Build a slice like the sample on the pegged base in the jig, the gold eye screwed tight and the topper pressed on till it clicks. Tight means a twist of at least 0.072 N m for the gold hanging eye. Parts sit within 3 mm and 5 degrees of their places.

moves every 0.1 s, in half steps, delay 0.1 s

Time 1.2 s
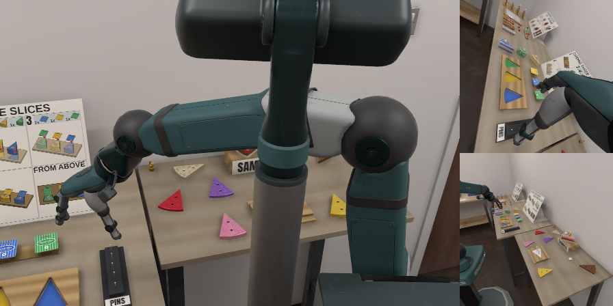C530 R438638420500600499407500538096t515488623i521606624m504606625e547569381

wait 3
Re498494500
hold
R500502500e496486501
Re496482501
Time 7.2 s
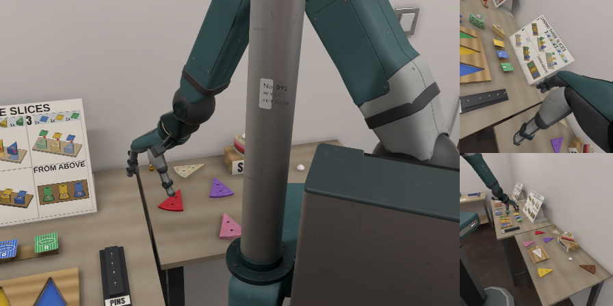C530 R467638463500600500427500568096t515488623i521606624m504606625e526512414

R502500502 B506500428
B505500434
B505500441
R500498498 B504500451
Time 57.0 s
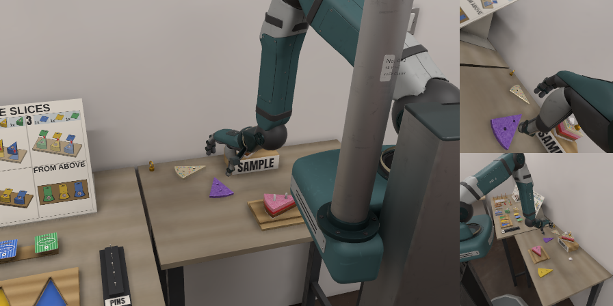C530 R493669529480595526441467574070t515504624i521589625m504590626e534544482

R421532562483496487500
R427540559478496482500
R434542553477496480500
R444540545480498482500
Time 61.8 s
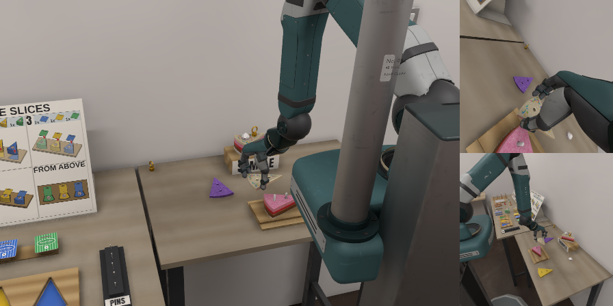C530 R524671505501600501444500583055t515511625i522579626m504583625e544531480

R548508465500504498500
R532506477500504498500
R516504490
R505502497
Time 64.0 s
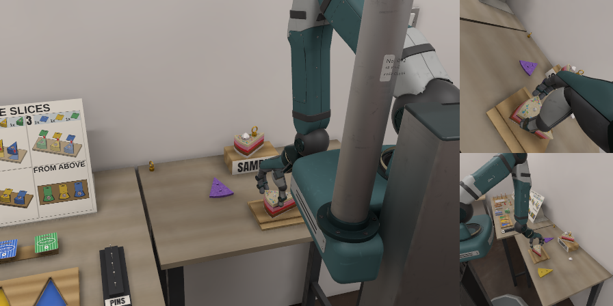C530 R531678500503600499446502584058t515510624i522580625m504584625e544537485

Rt500496500i500508500m500504500
Rm500501500
R500498500
R500484500
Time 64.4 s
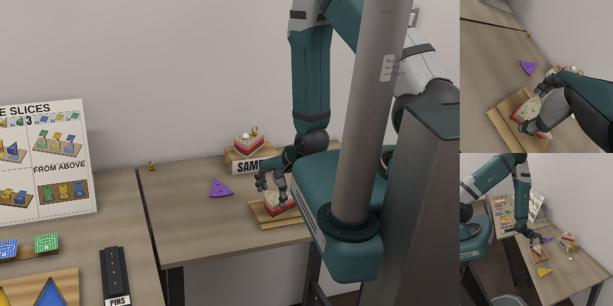C530 R531678500503600499446502584070t515504624i521589625m504590625e544537485

R497468503502500502500
R480466511510496506500
R460472523516492509500
R444482533523488511500
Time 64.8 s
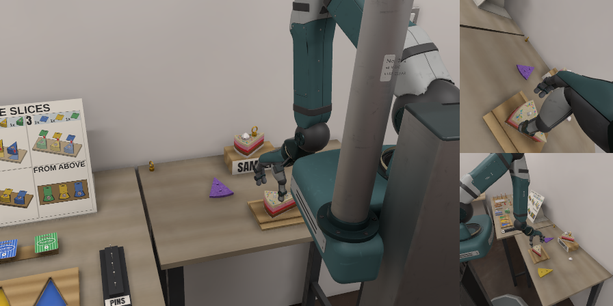C530 R528672502500600504445496583070t515504624i521589625m504589625e544532481

R431488540528486514500
R423492543528486514500
R418494547525486513500
R417496549521488510500
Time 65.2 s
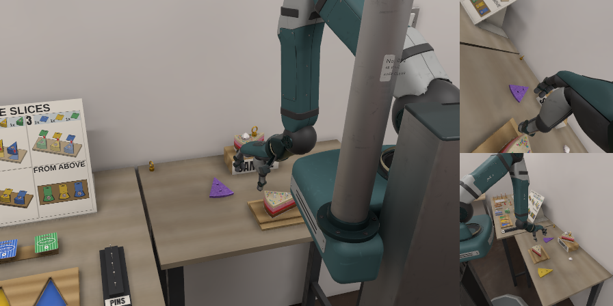C530 R515669510490597521439478576070t515504624i521589625m504589625e540536481

R415496549516488507500
R413498550509488502500
R411500550504490499500
R411500552503490497500
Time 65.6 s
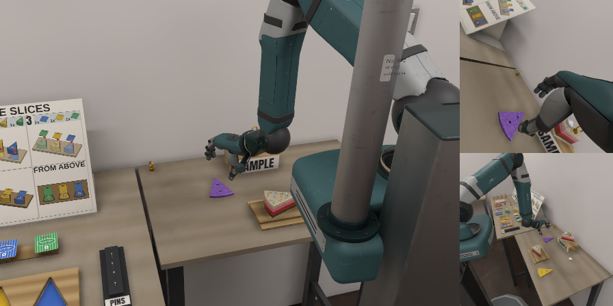C530 R496669521484594530433467567070t515504624i521589625m504589625e534541480

R413504552501490496500
R415510551498492492500
R413516552494492491500
R415522551491492488500
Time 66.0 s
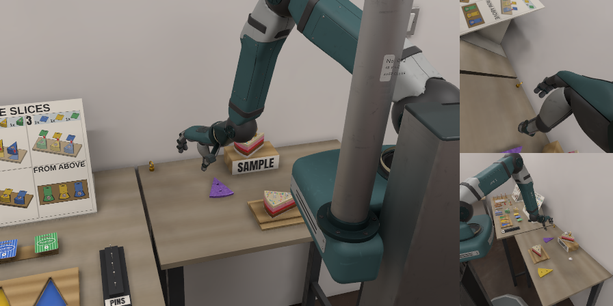C530 R477670533485594530427469561070t515504624i521589625m504589625e529546479

R417528551488492484500
R426530547488492484500
R437526538491494486500
R453518527494496491500
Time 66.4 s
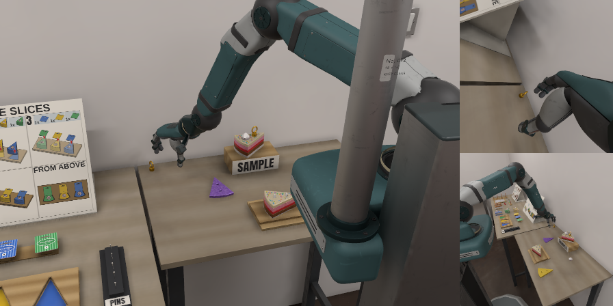C530 R457677545496598521421484559070t515504624i521589625m504589625e523562481

R469512517495498495500
R484506510
hold
hold
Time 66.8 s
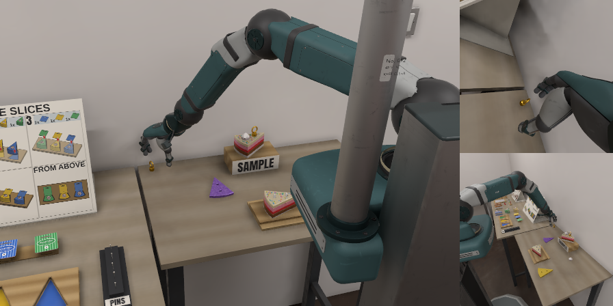C530 R452679548499598517419489558070t515504624i521589625m504589625e522568481

hold
hold
Rt500498501i499502501m500494499
Rt500493501i497508501m501478491
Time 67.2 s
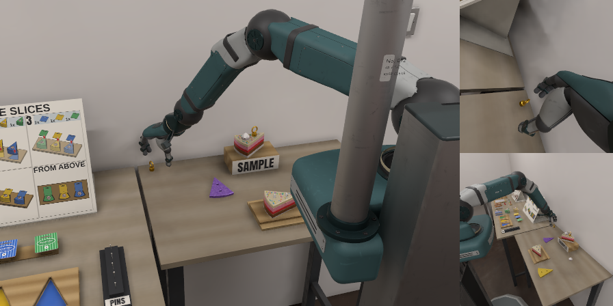C530 R452679548499598518419489558070t515504624i521590625m504589625e522568481

Rt500488500i495513500m502459469
Rt500487498i495513498m502462455
Rt500490498m502478460
hold
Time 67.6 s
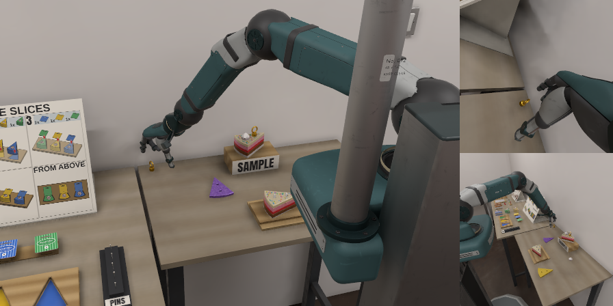C530 R452679548499598518419489558068t515491624i516604624m506546588e522567481

Rm500499492
hold
Rt500505502i499490502
Rt500516502i499483502
Ri500484501
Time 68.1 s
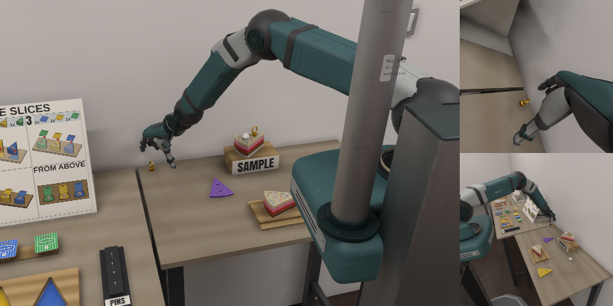C530 R452679548499598518419489558067t515490624i515600625m506544574e522567481

Rt500511500i500489500
Ri500490500
Ri500489500
Rt500501498i500489500
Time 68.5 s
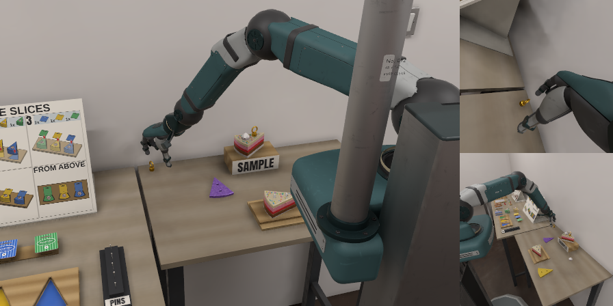C530 R452679548499598518419489558044t515505626i515583626m506544574e522567481

Rt500508500i500495500
Rt500511500i500494500
Rt500511500
Rt500510500
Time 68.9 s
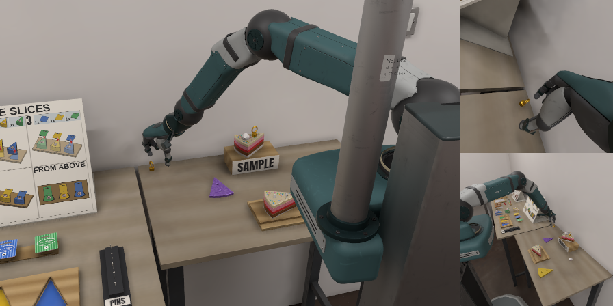C530 R452679548499598518419489558032t515512625i515574626m506544574e522567481

Rt500500499i500496500
Rt500503499i500493499m500500498
Rt500500499i500499500m501500500
R500502500500498498500t500506500i500497499m500500499
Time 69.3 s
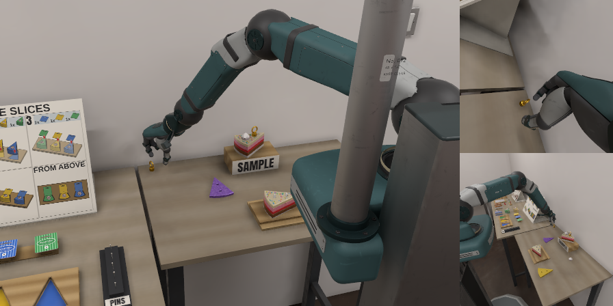C530 R452679548499598518419489558024t515517624i515569625m506543573e522567481

R493504506501496496500t500504500i500504500m500500501
R484506512503492493500i500503500
R481506514504488489500
R479510515503486487500
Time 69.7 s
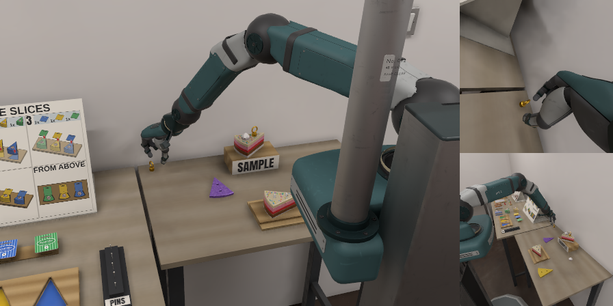C530 R450680549501598518417491555021t515521624i515571625m506543574e521570481

R481518514504488489500
R486530511503490493500
R492534508
R497534503
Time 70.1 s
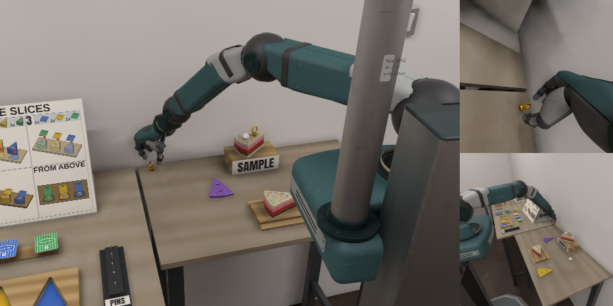C530 R446684552508597521412497547021t515521624i515572625m506543574e521581481

R500528500500500500500
R500520500
R500510500
Rt500501501
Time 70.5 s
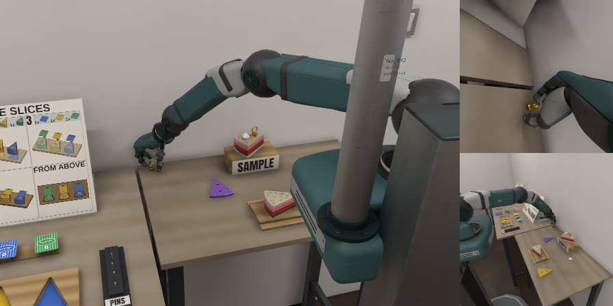C530 R446690552508597521412497547022t515521624i515572625m506543574e521588481

hold
hold
R502504500t500505500i500495500
R502502500t500506500
hold
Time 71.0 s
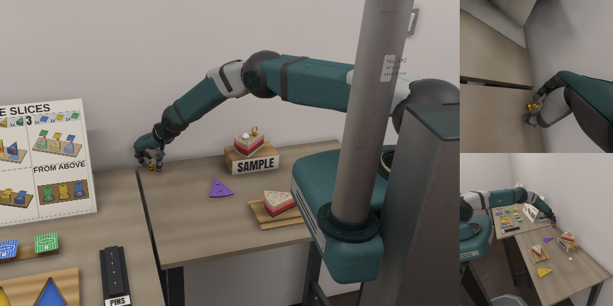C530 R446690552508597521412498547019t515523625i515570625m506543574e521588481

Rt500506500i500495500
Rt501506500i500495500
Rt501506500i500495500
Rt501506500i500495500
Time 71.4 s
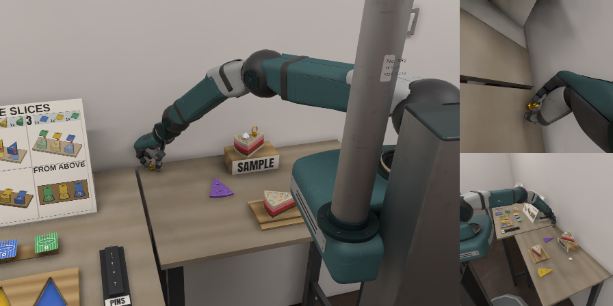C530 R446690552508597521412497547012t514527625i515565625m506543574e521588481

R498502498t500507499i500495500
Rt500507499i500495500
Rt501506499i501495500
Rt501503499i500497499
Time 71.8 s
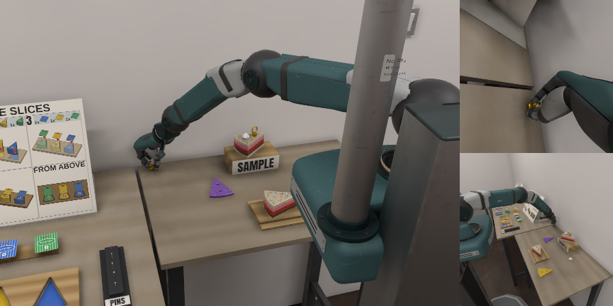C530 R446690552508597521412497547004t514533625i515560626m506543574e521588481

Rt502505498i501494498m500500497
hold
Rt502507498i501494498m500500497
Rm500500497
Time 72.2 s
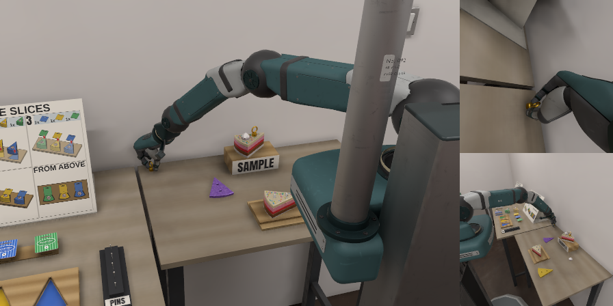C530 R446690552508597521412497547003t514533624i516559626m506544572e521588481

hold
Rt501507499m500500497
hold
Rm500500497
R502502502t501505499m500500501
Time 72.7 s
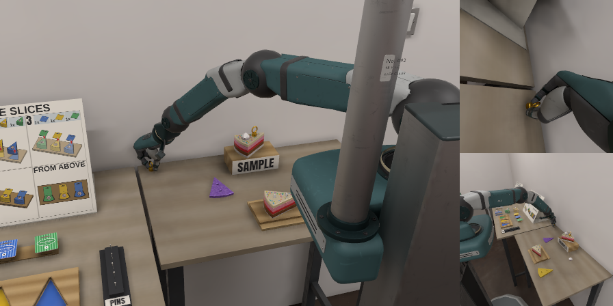C530 R446690552508597521412497547003t514534625i516559625m506544568e521588481

Rt500498500i500502500m500500503
Rt499495500i500505500m500500504
Rt500495500m500500504
hold
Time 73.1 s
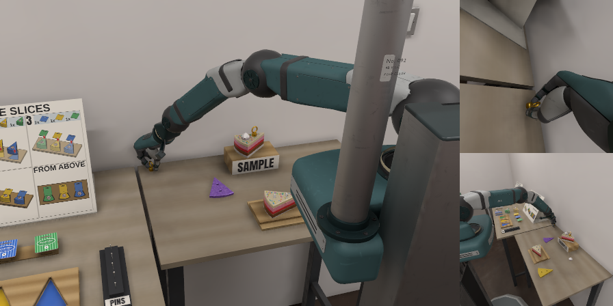C530 R446690552508597521412497547005t514532624i516562625m507544571e521588481

R500500500t501497500i499501500m500500502
Rm500501502
Rt502501500i500498500
Rt502505499i501494499
Rt501509499i501491499m500500501
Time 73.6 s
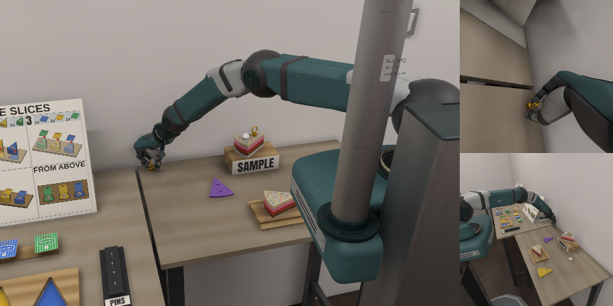C530 R446690552508597521412497547008t515530624i515562625m507545574e521588481

Rt499509499i501491499
R498500500m500500501
Ri501493498
hold
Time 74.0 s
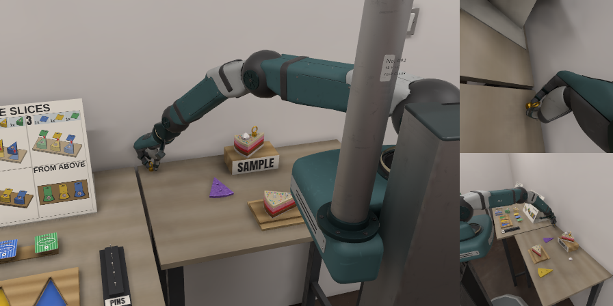C530 R446690552508597521412497547003t514534625i516558626m507544575e521588481

hold
Rt500507498m500500501
Ri502494498
hold
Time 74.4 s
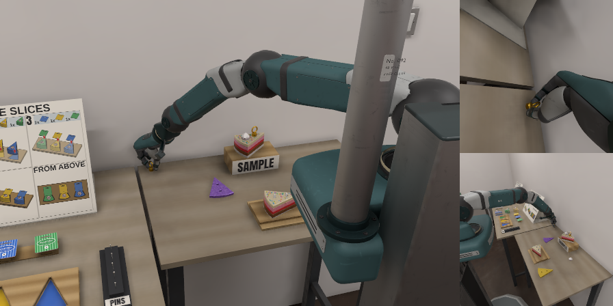C530 R446690552508597521412497547003t513534624i516558626m507545576e521588481

Rt500507498i502493498
R502502500t500499500i501500500
Rt500497500i501502500
Rt500495500i501505500
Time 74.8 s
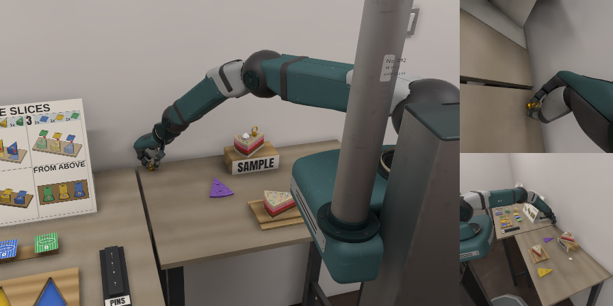C530 R446690552508597521412497547004t512533624i517559626m507545576e521588481

Ri500504500
Rt501498500i499504500
R498500500t502499500i498503500
Rt503499500i498502500
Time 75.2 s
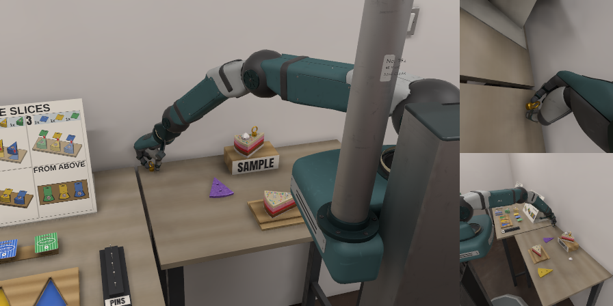C530 R446690552508597521412497547009t513529624i517562625m507545576e521588481

R500500500t503501500i499499500
Rt502504500i499496500
Rt502508499i501492499
Rt502510499i501491499
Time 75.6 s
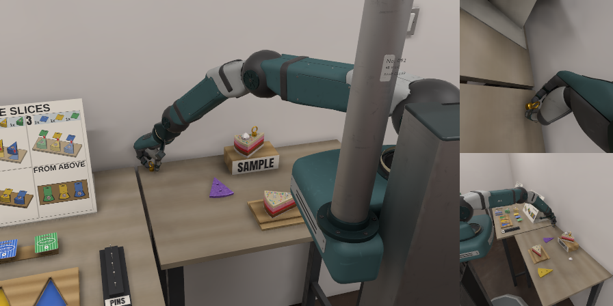C530 R446690552508597521412497547007t514531624i516561625m507545576e521588481

Rt500508499i501492499
hold
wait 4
Rt499507498
hold
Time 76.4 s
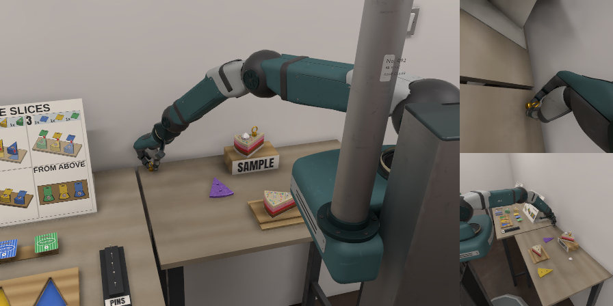C530 R446690552508597521412497547003t514533625i516558626m507545576e521588481

hold
Rt502505499i501495498
Rt501500499i500500499
Rt501495500i500505500
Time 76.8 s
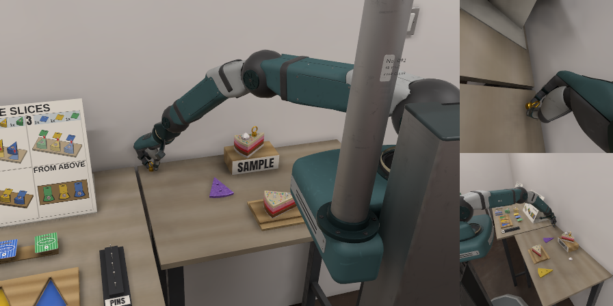C530 R446690552508597521412497547003t513534625i516558626m507545576e521588481

hold
hold
hold
hold
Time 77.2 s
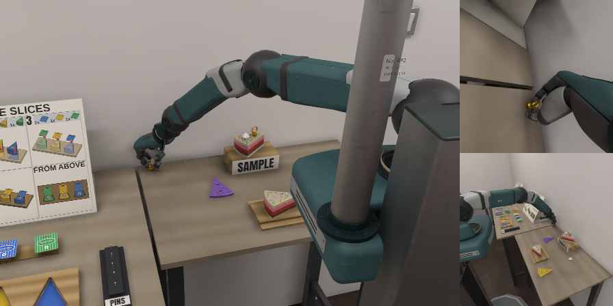C530 R446690552508597521412497547008t514530624i515563625m507544575e521588481

Rt500501500
Rt501500500m500500499
Ri499501499m500499498
Rt501499500
Rt501505500i500494500
Ri500496500
Ri500495500
Ri501496500
Rt501504499i501495499
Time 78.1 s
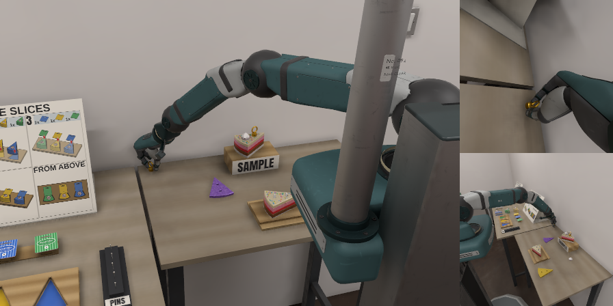C530 R446690552508597521412497547004t514533625i516560626m507544574e521588481

Rt501507498i501493498m500500497
hold
Rt501508498i501493498m500500497
Rm500500497
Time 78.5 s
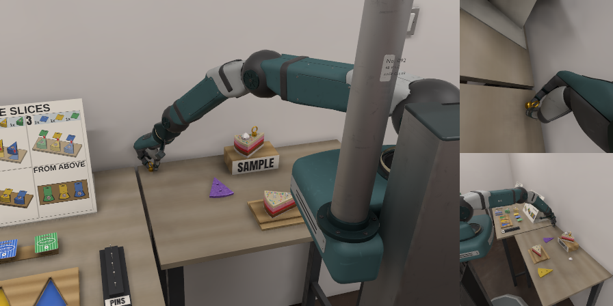C530 R446690552508597521412497547002t514534624i516558625m507544571e521588481

Rm500500497
Rm500500497
hold
Rm500500497
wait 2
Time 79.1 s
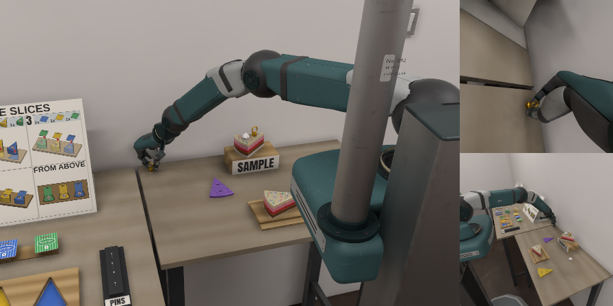C530 R446690552508597521412497547002t514534624i516557626m507544566e521588481

Rm500501498
R500502500
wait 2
Rt501505499i501496499
Rt500501500i500499500
Rt500498500i500501500
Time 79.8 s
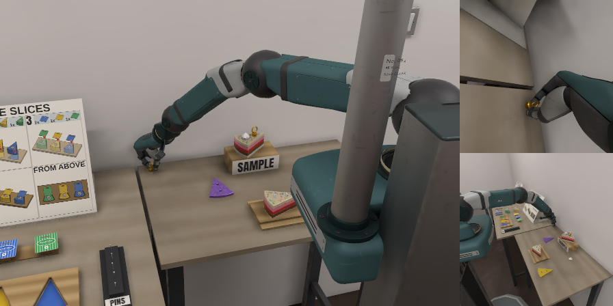C530 R446690552508597521412497547003t514534624i516558626m507545565e521588481

Rt500496500i499503500
Rt500494500i499507500m500500501
Rt501494500i499507499m500500502
Rt501494500i499506499m500497505
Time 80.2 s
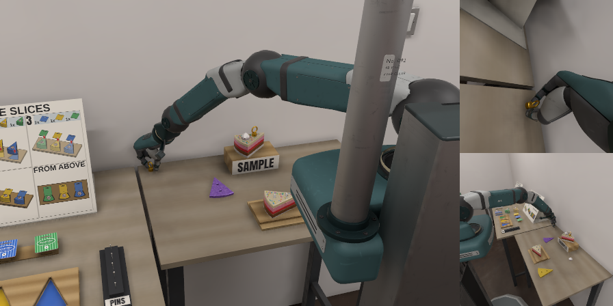C530 R446690552508597521412497547009t514530624i515564626m507545565e521588481

Rt502495500i500502499m500499504
hold
R500500498i500499501m499500502
R497500497m499500502
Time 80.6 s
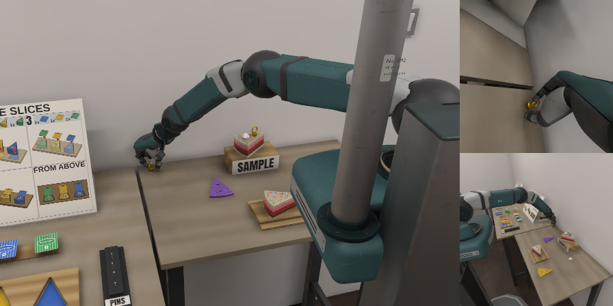C530 R446690552508597521412497547013t515527624i515566625m507544569e521588481

R497502495
R497502495500498500500m500500502
Rt502499501m500500502
Rt501499500i500498499m500500503
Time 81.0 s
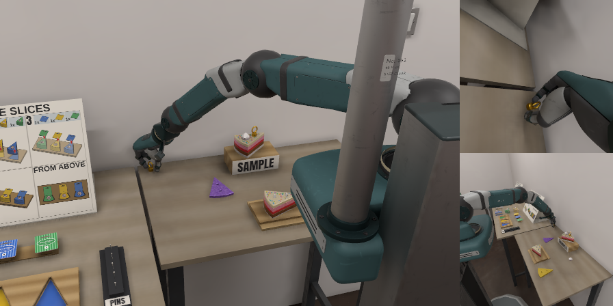C530 R445690551508597521411497546013t514526624i515565626m506543571e520588481

Rt501504499i501495498m500501501
R500502498t501503500i500500499m500501502
Rt501504500i500497500
Rt501503501i500499501m500500501
Rt501504501
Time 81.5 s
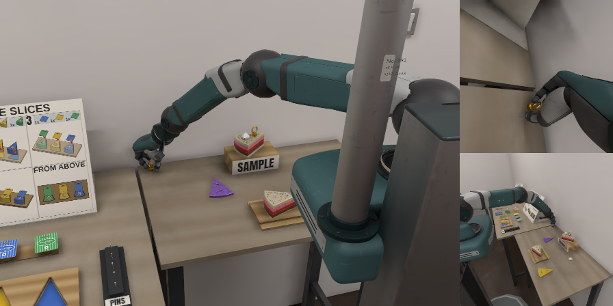C530 R445690551508597521411498546011t514528624i515563625m506544574e520588481

Rt501505500i500496500
Rt501507500i500495500
R500502502t501508499i500495500
Rt501504499
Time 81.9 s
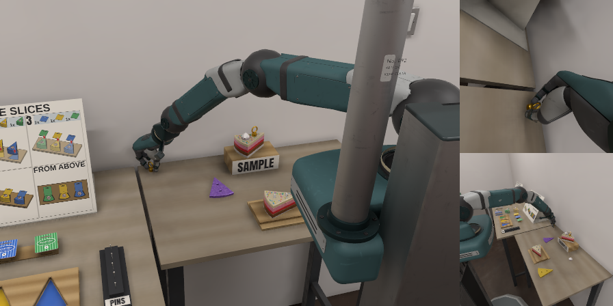C530 R445690551508597521411498546006t514530625i516559625m506544574e520587481

Rt501505498i501496498m500500499
Rt501506498i501493497m500500497
Ri501494498
Rt501508498m500500497
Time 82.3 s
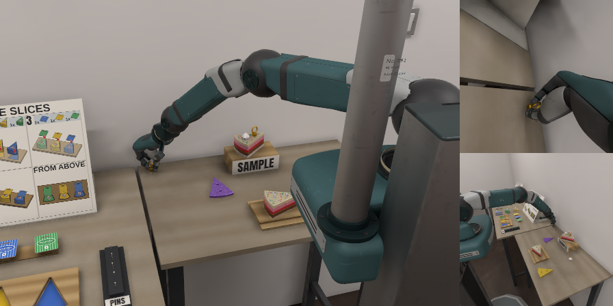C530 R445690551508597521411498546004t514532624i516558625m506544573e520587481

Rm500500497
Ri501494498m500500497
Rt501506499m500500497
Rt501505499i501496499m500500497
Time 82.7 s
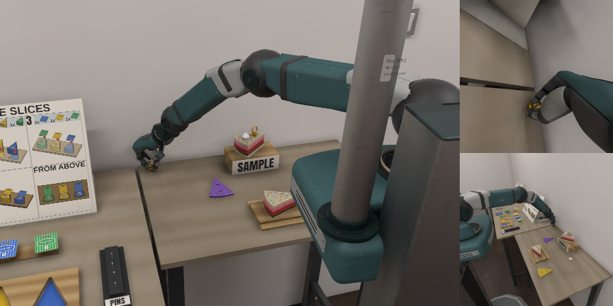C530 R445690551508597521411498546003t514532624i516558625m506544569e520587481

Rm500500498
Rm500499500
Rm500500501
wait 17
R502490500
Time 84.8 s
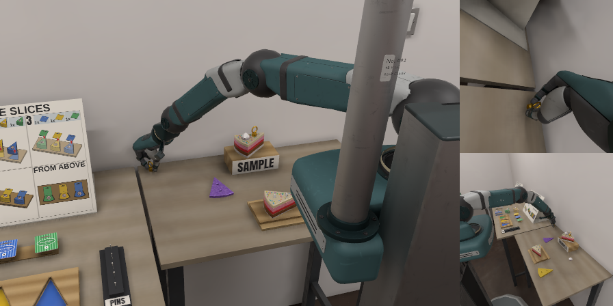C530 R445690551508597521411497546004t514532624i516558626m506544568e520587481

R505476497
R518462490500502502500
R535454480
R557452469500502500500
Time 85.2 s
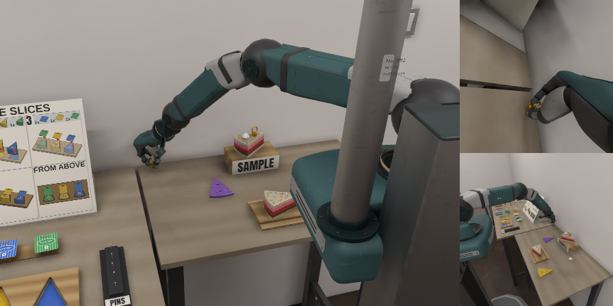C530 R447686550508597521412497547004t515533624i516559626m506544568e520580481

R577454461500504500500
R586456455500506500500
R588460454498506500500i500494498
R588468454498506498500t502506499i501493498m500500499
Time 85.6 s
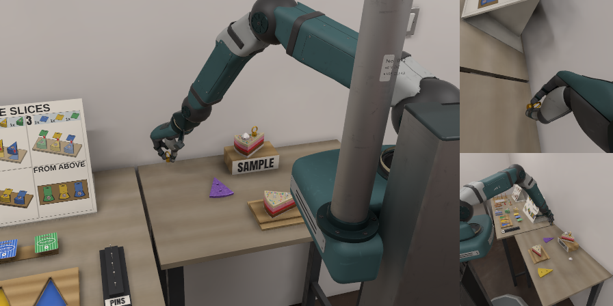C530 R464674541507597522413495550004t515533624i516559626m506544568e526552479

R593474455500506498500
R594482453500508500500i501493498m500500498
R594490453498508500500t501507498
R596498452500508498500
